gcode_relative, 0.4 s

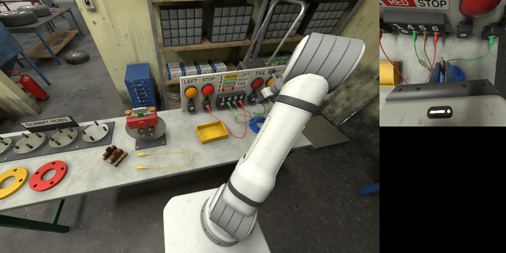R 550 -372 152, 42 8 -90, 19 -98 0, 13. Base. Head -10 49. Camera 0 136 654, 65 -12 -75, -18 -98 0

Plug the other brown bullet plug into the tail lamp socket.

G91 G1 X27.7 Y-54.1 Z-53.2 A0.6 B-2.3 C-8.1 S0.0
